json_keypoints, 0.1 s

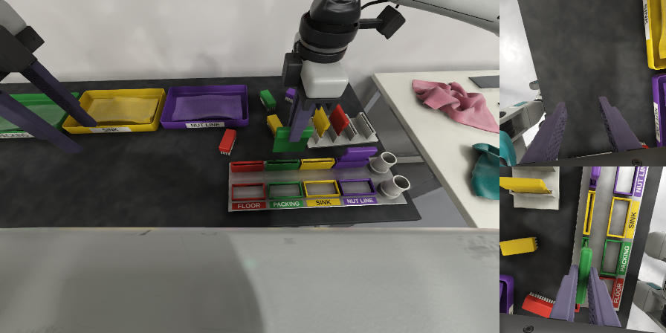R 395 -97 170, 0 0 -100, -100 -3 0, 15. L 347 311 222, 0 0 -100, 100 1 0, 50. Base. Head 0 60. Camera 137 0 464, 50 0 -87, 0 -100 0
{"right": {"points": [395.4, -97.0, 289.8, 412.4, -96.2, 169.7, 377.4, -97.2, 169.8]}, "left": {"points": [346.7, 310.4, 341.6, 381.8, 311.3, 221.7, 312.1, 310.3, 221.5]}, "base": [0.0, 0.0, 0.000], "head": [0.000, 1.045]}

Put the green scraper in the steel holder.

{"right": {"points": [394.4, -94.6, 269.7, 403.9, -94.3, 149.7, 383.9, -95.1, 149.8]}, "left": {"points": [347.0, 310.6, 341.4, 382.1, 311.4, 221.5, 312.4, 310.4, 221.3]}}
